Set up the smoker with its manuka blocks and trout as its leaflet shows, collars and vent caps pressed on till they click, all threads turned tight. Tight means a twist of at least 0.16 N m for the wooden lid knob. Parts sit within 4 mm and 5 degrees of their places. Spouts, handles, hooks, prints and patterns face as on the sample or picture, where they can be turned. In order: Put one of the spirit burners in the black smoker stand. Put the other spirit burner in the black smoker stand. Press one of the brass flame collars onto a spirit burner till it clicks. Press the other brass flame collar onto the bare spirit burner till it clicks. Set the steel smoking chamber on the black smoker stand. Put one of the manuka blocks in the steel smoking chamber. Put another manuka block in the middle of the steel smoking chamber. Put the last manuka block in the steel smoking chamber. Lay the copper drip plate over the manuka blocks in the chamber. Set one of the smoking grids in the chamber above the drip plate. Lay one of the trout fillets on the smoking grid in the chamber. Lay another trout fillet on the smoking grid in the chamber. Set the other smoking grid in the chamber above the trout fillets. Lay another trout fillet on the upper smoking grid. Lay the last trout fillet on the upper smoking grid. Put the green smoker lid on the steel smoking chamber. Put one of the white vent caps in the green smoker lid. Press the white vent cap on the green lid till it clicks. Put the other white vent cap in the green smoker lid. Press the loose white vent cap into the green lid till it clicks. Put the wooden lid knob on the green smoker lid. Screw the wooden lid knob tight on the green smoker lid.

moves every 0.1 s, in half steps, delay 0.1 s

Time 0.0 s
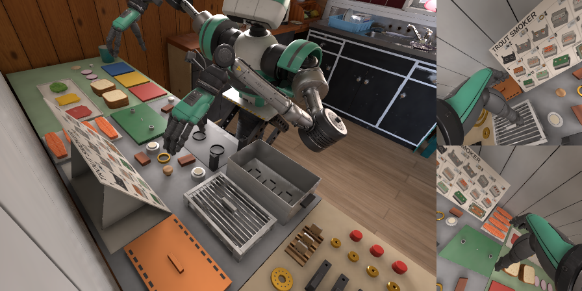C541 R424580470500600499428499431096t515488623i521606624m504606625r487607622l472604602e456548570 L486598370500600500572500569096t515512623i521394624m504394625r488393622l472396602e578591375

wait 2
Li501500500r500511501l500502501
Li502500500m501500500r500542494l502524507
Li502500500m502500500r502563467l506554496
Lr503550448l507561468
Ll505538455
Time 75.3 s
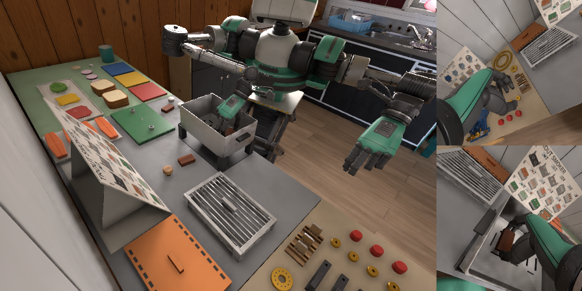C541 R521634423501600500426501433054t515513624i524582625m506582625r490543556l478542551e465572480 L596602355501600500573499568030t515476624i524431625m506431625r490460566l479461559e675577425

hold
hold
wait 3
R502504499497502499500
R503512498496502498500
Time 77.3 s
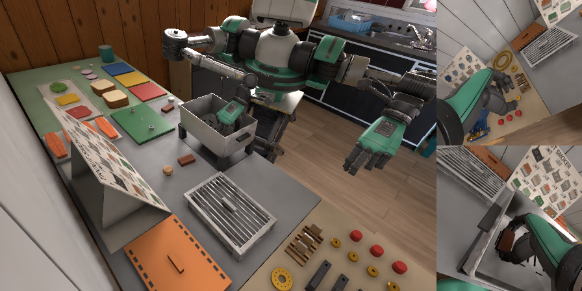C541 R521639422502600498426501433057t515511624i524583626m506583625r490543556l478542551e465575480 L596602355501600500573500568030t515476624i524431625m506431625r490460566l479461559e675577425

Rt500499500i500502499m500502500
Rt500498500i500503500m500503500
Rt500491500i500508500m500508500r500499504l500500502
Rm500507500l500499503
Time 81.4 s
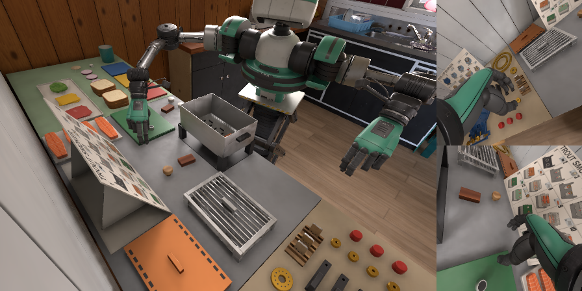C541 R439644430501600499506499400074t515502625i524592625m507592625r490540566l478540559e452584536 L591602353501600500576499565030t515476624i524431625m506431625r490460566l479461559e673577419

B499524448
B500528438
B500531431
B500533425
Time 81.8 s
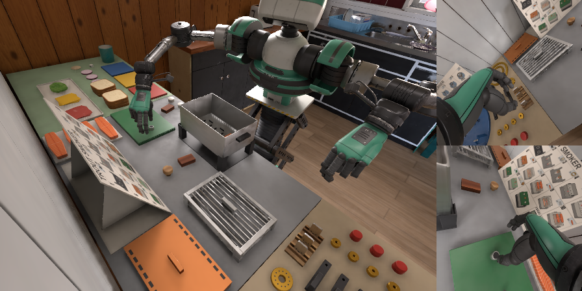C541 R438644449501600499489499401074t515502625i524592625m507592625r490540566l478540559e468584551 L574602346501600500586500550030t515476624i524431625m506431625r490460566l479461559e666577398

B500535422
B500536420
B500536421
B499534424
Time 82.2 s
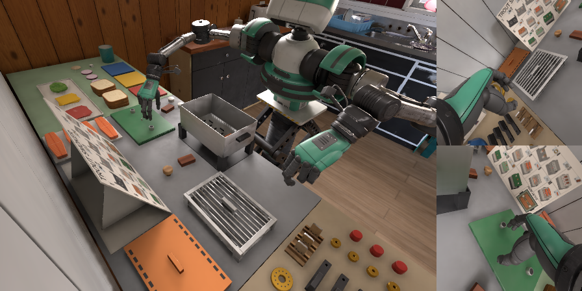C541 R440644473500600499467499406074t515502625i524592625m507592625r490540566l478540559e493584566 L550602342501600500596499529030t515476624i524431625m506431625r490460566l479461559e650577371

B499532429
B500528436
B500525444
B499520454
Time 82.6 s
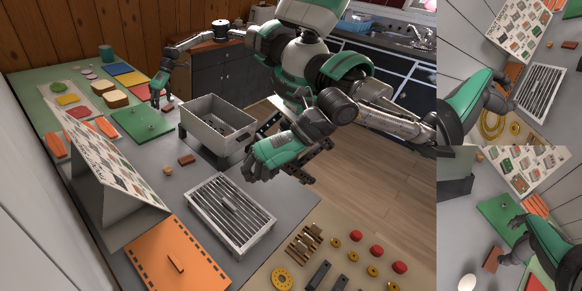C541 R446644493500600499449499414074t515502625i524592625m507592625r490540566l478540559e515584574 L529602343501600500599499511030t515476624i524431625m506431625r490460566l479461559e633577353

B499515466
B500509479
B500504491
hold
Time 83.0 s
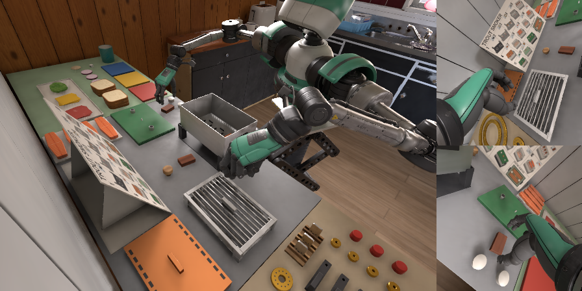C541 R450644500500600499443499418074t515502625i524592625m507592625r490540566l478540559e524584575 L521602344501600500600499504030t515476624i524431625m506431625r490460566l479461559e626577347

hold
hold
hold
hold
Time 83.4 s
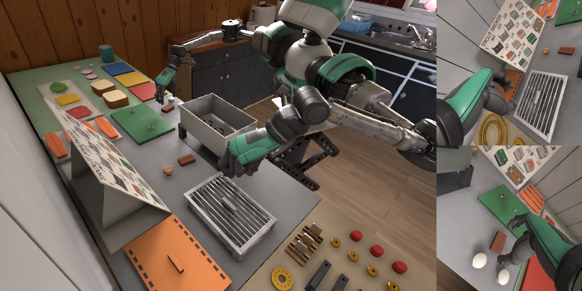C541 R449644500500600499443499418074t515502625i524592625m507592625r490540566l478540559e524584575 L521602345501600500600500504030t515476624i524431625m506431625r490460566l479461559e626577347

R500510500
R498522501
R499528503501498497500
R499522503
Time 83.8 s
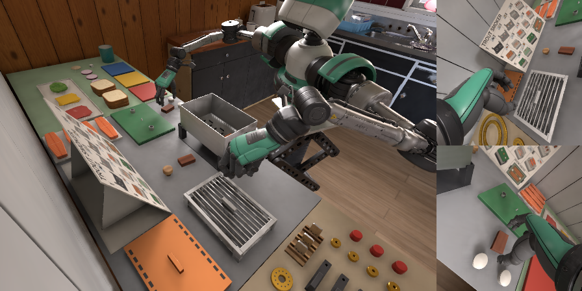C541 R449648500501600499444500417074t515502625i524592625m507592625r490540566l478540559e524585575 L521602345501600500600500504030t515476624i524431625m506431625r490460566l479461559e626577347

R500512500
R500504500
hold
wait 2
R498504497
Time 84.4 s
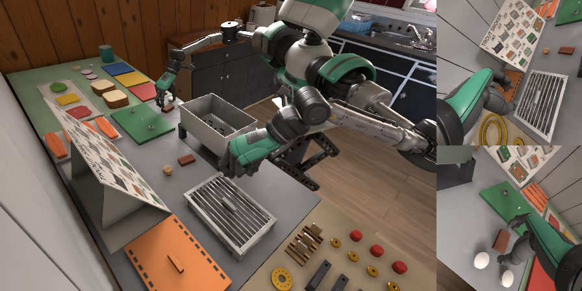C541 R449649500501600499444500417074t515502625i524592625m507592625r490540566l478540559e523585574 L521602345501600500600500504030t515476624i524431625m506431625r490460566l479461559e626577347

R499510494501498502500
R499514494
R499514498
R500520500
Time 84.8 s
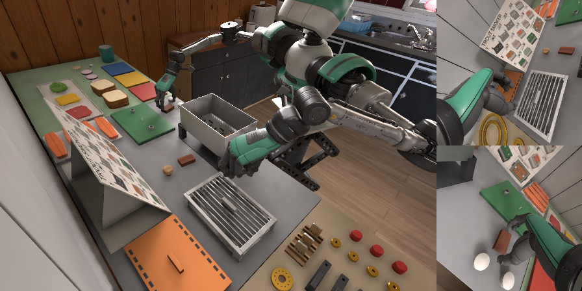C541 R449652499501600500445500417074t515502625i524592625m507592625r490540566l478540559e522586573 L521602345501600500600499504030t515476624i524431625m506431625r490460566l479461559e626577347

R500524500
R500516500
R500504500
hold
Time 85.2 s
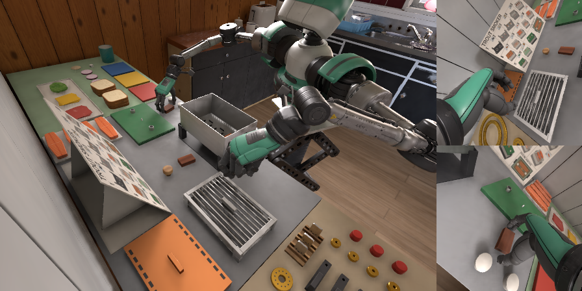C541 R449655499501600500445500417074t515502625i524592625m507592625r490540566l478540559e522587573 L521602345501600500600499504030t515476624i524431625m506431625r490460566l479461559e626577347

hold
R501500502t500502500i500497500m500497500
Rt500505500i500495500m500495500
R500500500i500495500m500495500
Rt500504500i500495500m500495500
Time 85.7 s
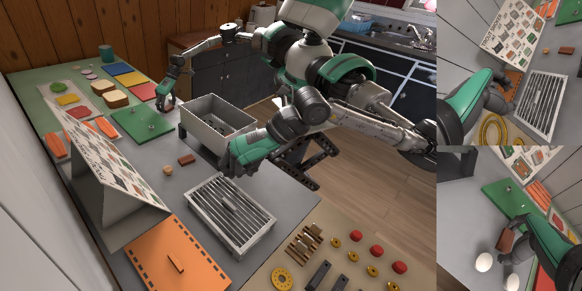C541 R449655499501600500445500417066t515506625i524587625m507587625r490540566l478540559e522587573 L521602345501600500600499504030t515476624i524431625m506431625r490460566l479461559e626577347

Rt500504500i500495500m500495500
Rt500504500i500495500m500495500
Rt500504500i500495500m500495500
Rt500499500i500495500m500495500
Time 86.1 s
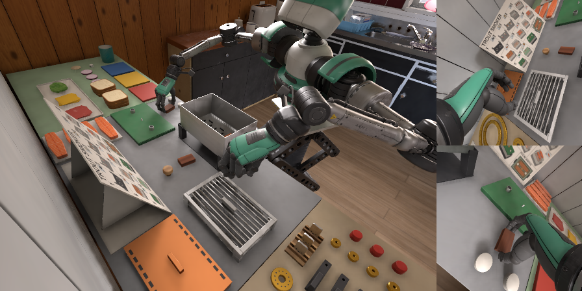C541 R449655499501600500445500417058t515509625i524582625m506582625r490540566l478540559e522587573 L521602345501600500600499504030t515476624i524431625m506431625r490460566l479461559e626577347

Rt500505500i500498500m500498500
Rt501518498i499494499m500494498r500501498l501500498
Rt502530495i499490498m499490497r500500497
Rt502530495i499487498m499487497r500500497l501500497
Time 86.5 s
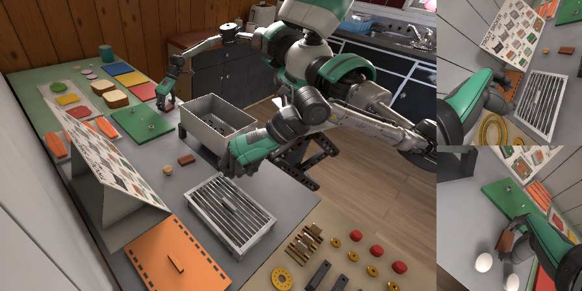C541 R449655499501600500445500417055t516511624i523581625m506581625r490540564l479540558e522587573 L521602345501600500600499504030t515476624i524431625m506431625r490460566l479461559e626577347

R500494500t501530494i499484498m500484497r500500497
R500472500i499483498r500500497l500500498
R500446500r500500497l500500498
R500416500i499484498r500500497l500500498
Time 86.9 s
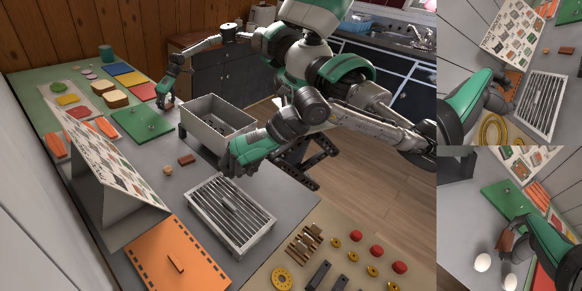C541 R449650499500600500445500417054t515511624i524580625m507581625r490540561l479540555e523586574 L521602345501600500600499504030t515476624i524431625m506431625r490460566l479461559e626577347

R503398498
R510388490500502500500t502531494r500501497l500501498e503466505
R522394478e502466503
R541412458500504500500e500472500
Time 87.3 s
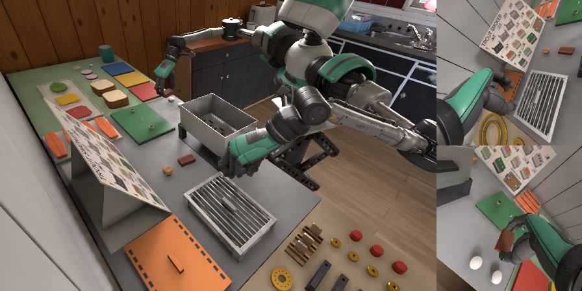C541 R451628497500600499444500417054t515511624i524580625m507581625r490541557l479541552e524580575 L521602345501600500600499504030t515476624i524431625m506431625r490460566l479461559e626578347

R557434439500508500500t503531494m499485496r499501499l500501499
R568452426500510500500
R574466421500508500500
R576472420502508499500r500501499
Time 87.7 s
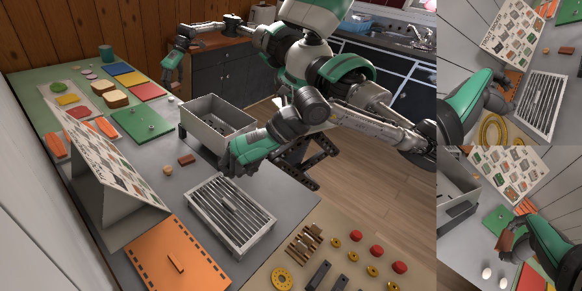C541 R464617483500600500439499421054t515511624i524580625m507580625r490542557l478542552e523576574 L521602345501600500600499504030t515476624i524431625m506431625r490460566l479461559e626577347

R576474420501510497500
R576474420499510498500e473476465
R577474421500508500500
R577472421500508500500
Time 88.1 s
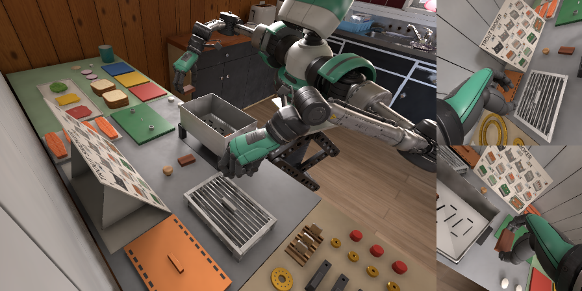C541 R480612466500600500434500425054t515511624i524580625m507580625r490542556l478542551e517572566 L521602345501600499600499504030t515476624i524431625m506431625r490460566l479461559e626577347

R576472420500510500500
R574472421500510500500
R576474420500510500500e469462421
R576486420499510498500e472466415
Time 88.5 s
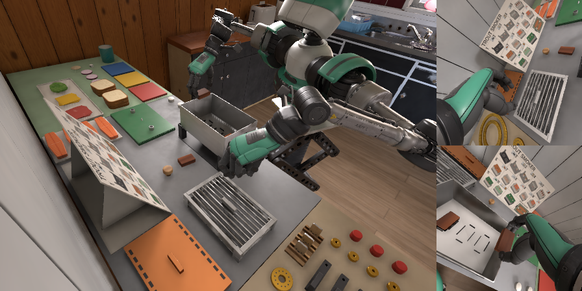C541 R496606449500600500429500430054t515511624i524580625m507580625r490542556l478542551e510566552 L521602345501600499600499504030t515476624i524431625m506431625r490460566l479461559e626577347

R572504424500508500500e477472412
R555544443500506500500
R535578464498504501500
R518604483
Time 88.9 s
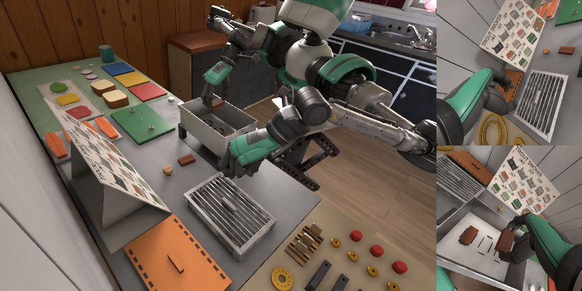C541 R508614436500600500426500433054t515511624i524580625m507580625r490542556l478542551e505565537 L521602344500600500600500504030t515476624i524431625m506431625r490460566l479461559e626578347

R507606496
R501588502499500498500e494540494
R501562502e498524497
R500532500
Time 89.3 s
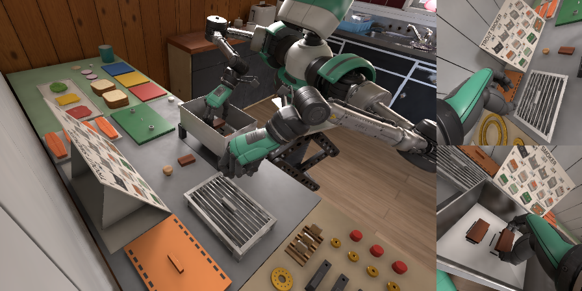C541 R509634435501600500426500433054t515511624i524580625m507580625r490542556l478542551e504574535 L521602345500600500600500504030t515476624i524431625m506431625r490460566l479461559e626578347

hold
hold
hold
hold
hold
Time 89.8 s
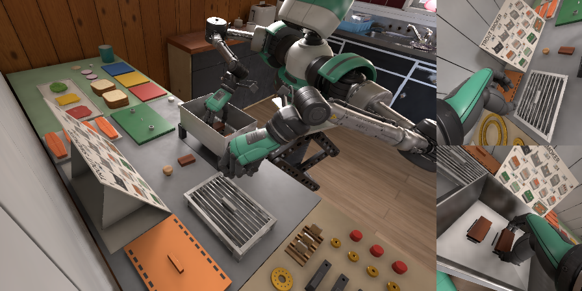C541 R509634435501600499426500433054t515511624i524580625m507580625r490542556l478542551e504574535 L521602345501600500600499504030t515476624i524431625m506431625r490460566l479461559e626577347

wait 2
R500510500
R499522498499500498500
R500526500
R500522500
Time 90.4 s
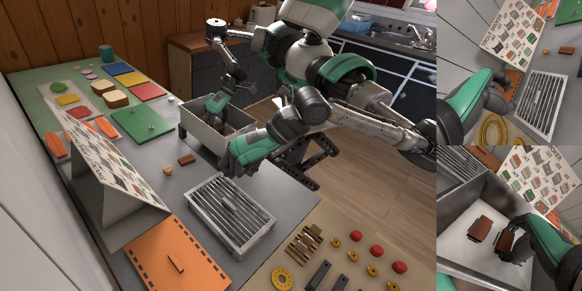C541 R509638435502600499426501433054t515511624i524580625m507580625r490542556l478542551e504576534 L521602345501600500600499504030t515476624i524431625m506431625r490460566l479461559e626577347

hold
R500504500
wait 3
Rt502516498i499492499m500492498
Rt500501500i500500501m500499500
Rt500499500i500501500m500501500
Rt500499500i500502500m500502500
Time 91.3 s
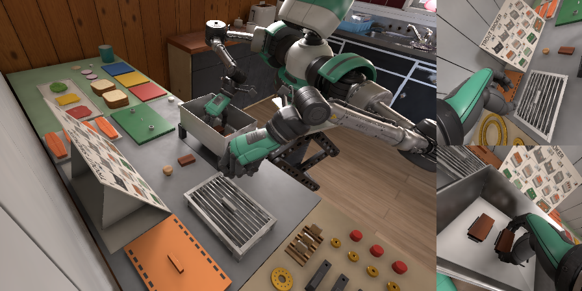C541 R509639435501600499426500433058t515508624i524582626m507581625r490542556l478542551e504577534 L521602345501600500600500504030t515476624i524431625m506431625r490460566l479461559e626577347

Rt500499500i500502499m500502500
Rt500498500i500503500m500503500
Rt500493500i500508500m500510501r500500503l500499501
Rt500493500i500508500m500512501r500499504l501497503
Rt500496500m500506500r500497504l501498505
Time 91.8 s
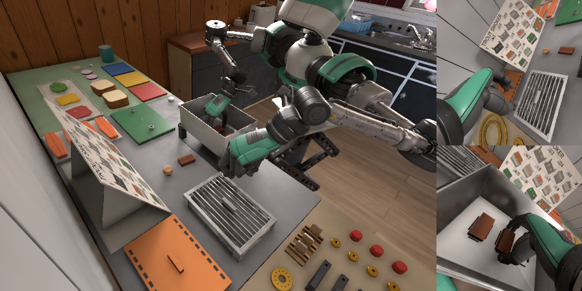C541 R509640435501600499426500433072t515503624i524589625m507591626r490542559l478540553e504577534 L521602345501600500600499504030t515476624i524431625m506431625r490460566l479461559e626577347

Rr500499505l500499503
R500486500r500500504l500500502
R500462500r500501503l500500502
R500432500r500500502e503464505
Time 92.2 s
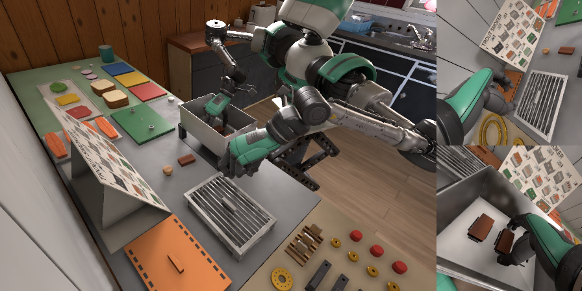C541 R509634435502600499426500433075t515502624i524591625m507592625r490541564l478539557e504576535 L521602345501600500600499504030t515476624i524431625m506431625r490460566l479461559e626577347

R500408500r500500502l501500502e506450506
R494396494500492500500
R487394485500476500500l500500502
R475412473500456500500
